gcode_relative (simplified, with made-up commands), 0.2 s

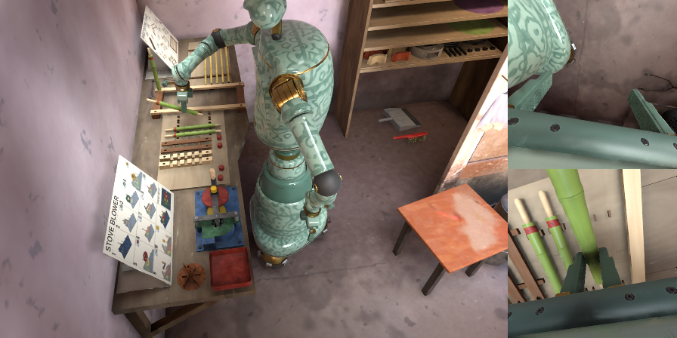R 468 -253 901, 11 -4 -99, -7 -100 3, 21. L -22 361 636, 6 -4 -100, 8 100 -4, 110. Base. Camera 290 1253 2020, -7 -68 -73, -99 14 -4

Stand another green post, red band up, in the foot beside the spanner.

T1 G91 G1 X24.2 Y-6.5 Z11.3 A-0.4 B-8.4 C-0.5 S0.0
